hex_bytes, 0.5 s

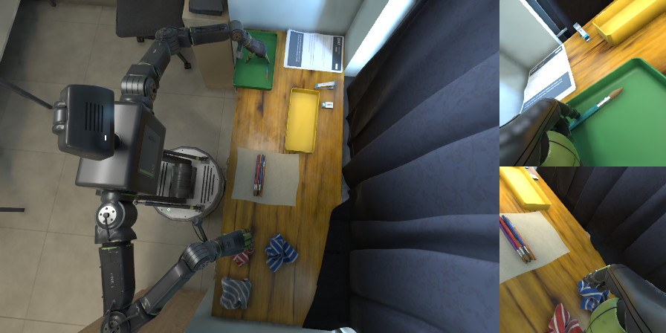R -63 970 -74, -1 100 0, 96 1 27, 96, tips 15 -12 123, 21 106 124, 4 106 125, -13 107 122, -28 104 102. L 36 1149 781, -2 100 0, -100 -2 2, 71, tips 15 12 123, 15 -105 124, 6 -44 74, -10 -40 66, -22 -39 59. Base. Camera 1922, 0 98 20, 100 0 0

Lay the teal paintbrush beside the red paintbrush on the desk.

8008008008008008000008008008008008008008008008008008008008008008007F87E17438008008005D78047A28177FD83F810800800800800800800800800800800800800
